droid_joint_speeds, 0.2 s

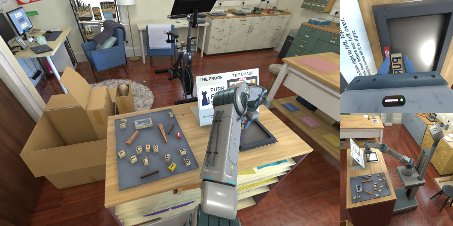R joints 29 66 -38 59 38 66 26, 520 -487 36, -1 1 -100, -100 1 1, 37. Torso joints 561. Base. Camera 4 126 720, 72 -21 -67, -29 -96 0

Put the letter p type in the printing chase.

[-0.01, -0.03, -0.01, 0.01, -0.01, 0.02, 0.00, 0.60, 0.000, 0.000, 0.000, 0.00]
